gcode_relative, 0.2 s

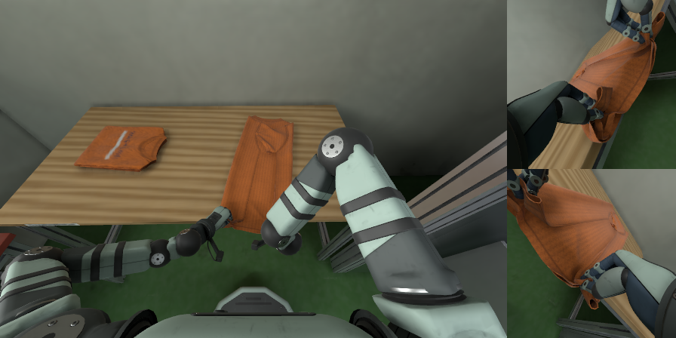R 380 -75 28, 3 -1 -100, 100 1 3, 0, tips 12 30 104, 18 39 105, 3 41 106, -11 39 102. L 405 93 28, 27 -17 -95, -83 46 -31, 0, tips 13 -33 105, 18 -45 106, 3 -41 106, -10 -39 102. Base. Head 0 52. Camera 129 1 687, 61 0 -79, 0 -100 0

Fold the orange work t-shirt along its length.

T2 G91 G1 X-0.9 Y1.1 Z0.4
T2 M100 (thumb) -0.9 1.6 2.4
T2 M100 (index) 0.6 -1.5 1.5
T2 M100 (middle) -0.1 -1.1 0.6
